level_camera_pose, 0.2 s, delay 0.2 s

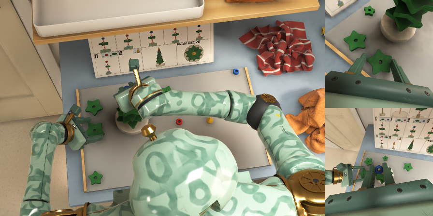R -95 1086 533, -34 77 54, 85 0 53, 21. L -220 1304 493, 52 77 38, 59 0 -81, 63. Base. Camera 1333, 0 92 40, 100 0 0
R476772383466577554585500553021 L445826373552577538559500419063 B500500500

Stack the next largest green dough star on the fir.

R476792383466577554584500553020 L445826373552576538559500419060
